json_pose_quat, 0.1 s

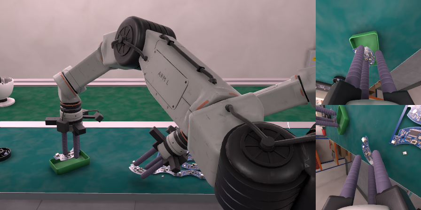R 553 441 51, 12 72 -68, 80 -48 -37, 34. L 650 679 52, 3 8 -100, -77 -63 -7, 33. Camera -307 362 616, 92 3 -38, 3 -100 -1
{"right": {"position": [0.553, 0.441, 0.051], "rotation": [0.327, -0.830, -0.391, -0.226], "gripper": 0.034}, "left": {"position": [0.650, 0.679, 0.052], "rotation": [0.042, -0.902, 0.429, 0.003], "gripper": 0.033}}

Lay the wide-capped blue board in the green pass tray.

{"right": {"gripper": 0.029}, "left": {"position": [0.652, 0.680, 0.032], "gripper": 0.024}}
